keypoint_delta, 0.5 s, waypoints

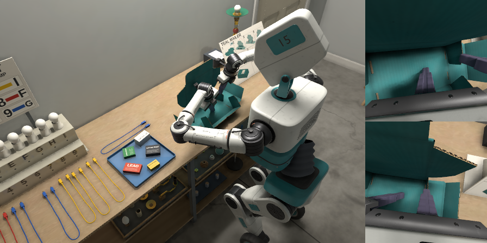R 167 1029 1314, -22 95 23, 72 0 70, 0. L 114 1091 1225, 19 90 39, 65 -41 63, 0. Base. Camera 1858, -4 69 72, 100 6 0

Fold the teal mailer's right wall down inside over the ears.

R499507501502502493509502500 L490447489484521459476515450 B500500500
